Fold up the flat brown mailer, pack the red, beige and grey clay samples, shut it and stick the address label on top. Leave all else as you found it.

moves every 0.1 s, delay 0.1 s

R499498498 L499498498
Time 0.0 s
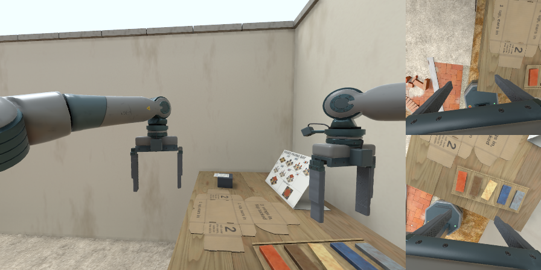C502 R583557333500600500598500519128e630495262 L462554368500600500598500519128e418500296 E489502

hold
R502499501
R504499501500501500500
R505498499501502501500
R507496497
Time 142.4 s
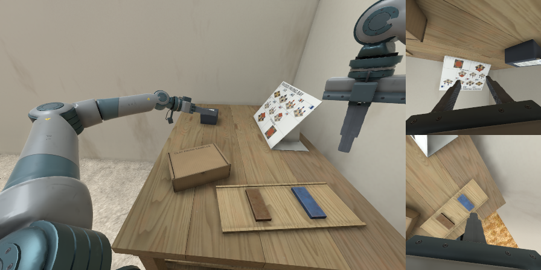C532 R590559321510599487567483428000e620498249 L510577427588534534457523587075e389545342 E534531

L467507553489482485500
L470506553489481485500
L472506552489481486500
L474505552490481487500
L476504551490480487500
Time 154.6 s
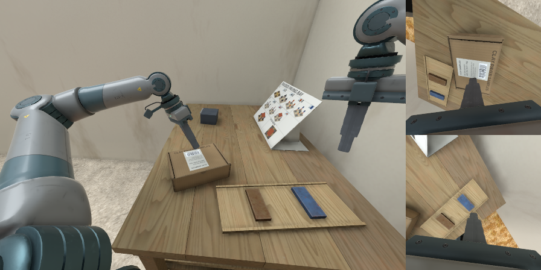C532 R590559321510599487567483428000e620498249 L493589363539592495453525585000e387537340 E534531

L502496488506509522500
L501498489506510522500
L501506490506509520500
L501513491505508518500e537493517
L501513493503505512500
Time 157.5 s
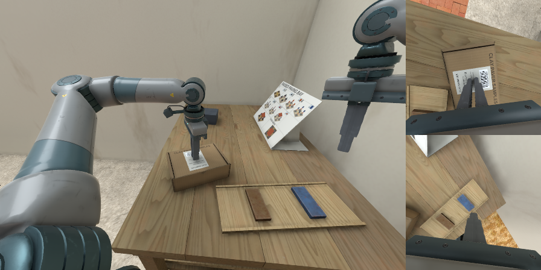C532 R590559321510599486567483428000e619498249 L491598359499600503467497594008e408527349 E534531

L501514499e501514505
L501515499e502514505
L501507498e501512504
L501494498
L501485498
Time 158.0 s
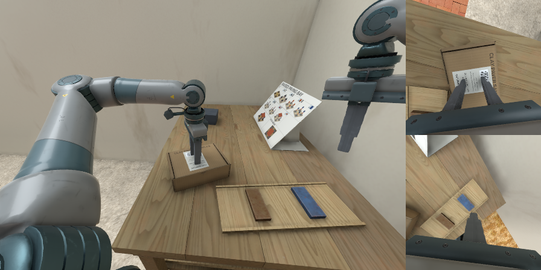C532 R590559321510599487567483427000e619498249 L491600360499600503467497594045e408527350 E534531

L501483498
L501487498500500500538
L501501498
L501512498
L501514499
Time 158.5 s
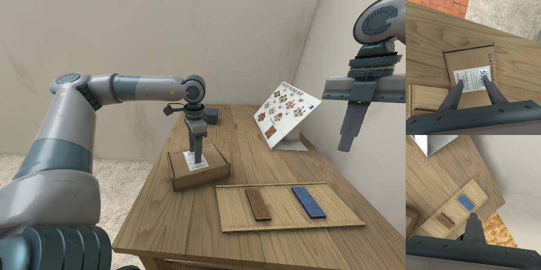C532 R590559321510599487567483428000e619497249 L491597360499600503467497594076e408526349 E534531

hold
hold
hold
hold
L501490498
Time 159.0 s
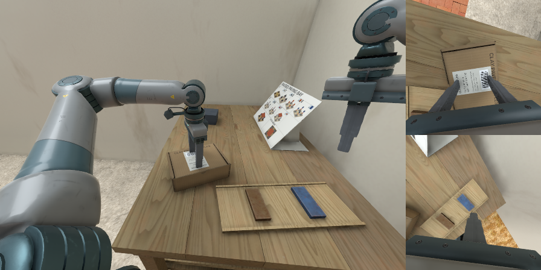C532 R590559321510599487567483427000e619498249 L491600360499600503467497594084e408527350 E534531

L501477498
L501459494
L502447487e501487497
L502448471
L502456457500500500540
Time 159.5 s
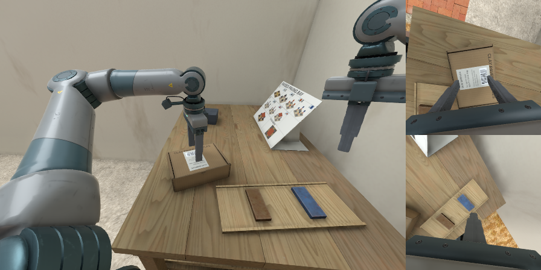C532 R590559321510599486567483428000e619497249 L492589358499600503467497594084e408524348 E534531

L501463447500500500540
L501467442499500500527
L501468440
R500498498500500500540 L501470442e505486496
R500498498500500500540 L501477458e504492498
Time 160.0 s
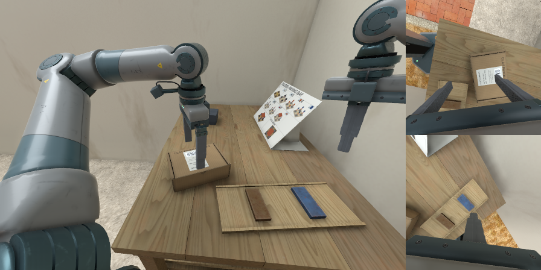C532 R590559321510599487567483428000e619498249 L492575338499600503467497594128e409514345 E534531

R500498498500500500540 L501486475
R500499499500500500540
R500499500500500500540
R501499499500500500540 L501498498500500500500
R501498498501500500540
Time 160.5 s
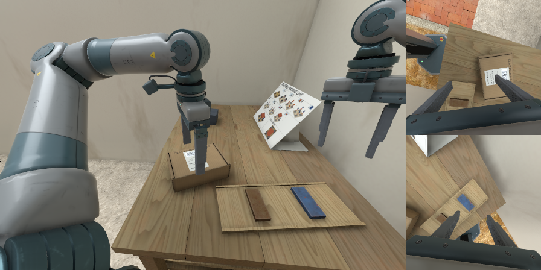C532 R590559321510599486567483428094e619498250 L492572330499600503467497594128e411508343 E534531

R501498498501500500519
hold
R500498498 L501497498
hold
hold
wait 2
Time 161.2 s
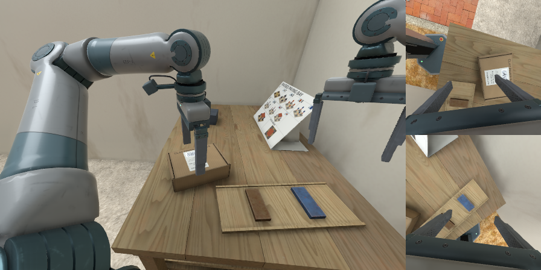C532 R590559321511599487567483428128e619498249 L492572330499600503467497594128e411508343 E534531

R501498497
R502499495 L501497499
R503499495
hold
R501498497
hold
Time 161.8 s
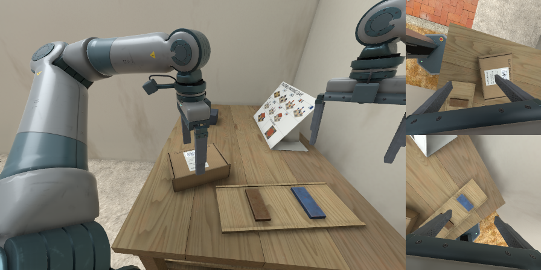C532 R590559320511599487567483427128e620498248 L492572330499600503467497594128e411508343 E534531

hold
hold
hold
hold
hold
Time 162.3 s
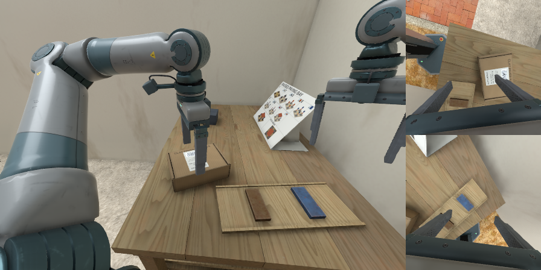C532 R590559320511599487567483428128e620498248 L492572330499600503467497594128e411508343 E534531

hold
hold
hold
hold
hold
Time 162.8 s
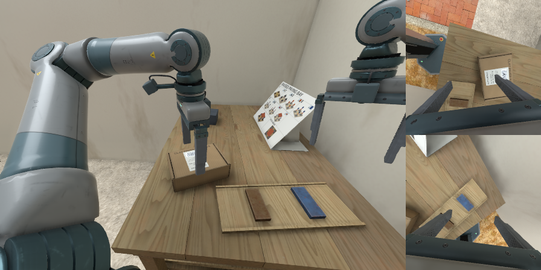C532 R590559320511599487567483428128e620498248 L492572330499600503467497594128e411508343 E534531

done
